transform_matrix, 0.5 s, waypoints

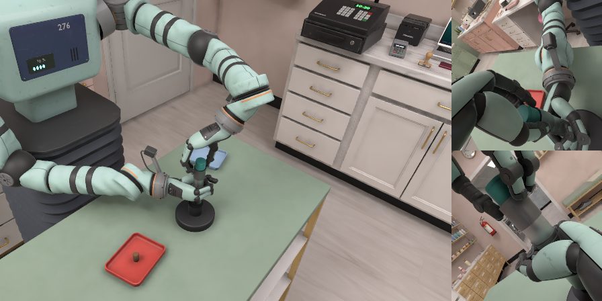R 548 84 102, 35 94 0, 94 -35 0, 0, tips 18 47 95, 18 34 61, 4 32 60. L 536 35 172, 0 0 -100, 49 87 0, 25, tips 18 -20 104, 19 -58 105, 4 -58 105. Base. Camera 887 -429 664, -42 68 -61, 80 59 10
right matrix: 0.005 0.938 0.346 0.548 -0.001 -0.346 0.938 0.084 1.000 -0.004 -0.001 0.102; gripper: 0.000; thumb: 0.018 0.047 0.095; index: 0.018 0.034 0.061; middle: 0.004 0.032 0.060
left matrix: -0.873 0.487 0.000 0.536 0.487 0.873 -0.003 0.035 -0.001 -0.002 -1.000 0.172; gripper: 0.025; thumb: 0.018 -0.020 0.104; index: 0.019 -0.058 0.105; middle: 0.004 -0.058 0.105
base: 0.000 0.000 0.000

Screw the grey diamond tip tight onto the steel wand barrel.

right matrix: 0.002 0.940 0.342 0.546 0.000 -0.342 0.940 0.079 1.000 -0.002 -0.001 0.103; gripper: 0.054; thumb: 0.013 0.005 0.104; index: 0.017 0.073 0.105; middle: 0.003 0.072 0.104
left matrix: -0.971 0.238 0.001 0.526 0.238 0.971 0.001 0.066 -0.001 0.002 -1.000 0.230; gripper: 0.059; thumb: 0.014 -0.004 0.104; index: 0.020 -0.075 0.105; middle: 0.005 -0.075 0.105
